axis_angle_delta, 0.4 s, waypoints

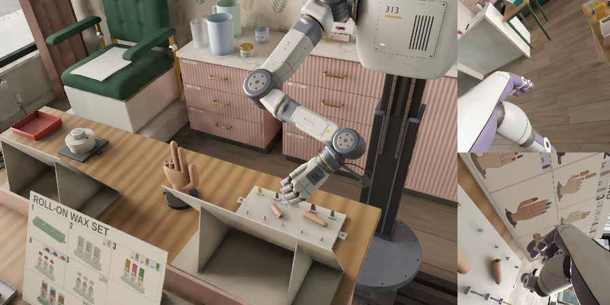R 531 -169 108, -7 -64 -76, 99 -10 -1, 16, tips 15 25 124, 15 69 126, 6 43 74, -10 40 66, -21 39 59. L 450 250 431, 0 0 -100, -94 -34 0, 96, tips 15 12 123, 21 -106 124, 4 -106 125, -13 -107 122, -28 -104 102. Base. Camera 1269 137 913, -65 -43 -62, -50 86 -8

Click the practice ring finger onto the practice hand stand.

right position: -2.3 11.7 -6.4; rotation: -0.95 0.11 -0.29 16.3; gripper: 1.7; thumb: 0.0 0.0 0.0; index: -0.1 0.0 0.0; middle: 0.0 0.0 0.0; ring: 0.0 0.0 0.0; little: 0.0 0.0 0.0
left position: 0.0 0.0 0.0; rotation: -0.94 -0.32 -0.14 0.1
base: 0.0 0.0 0.0
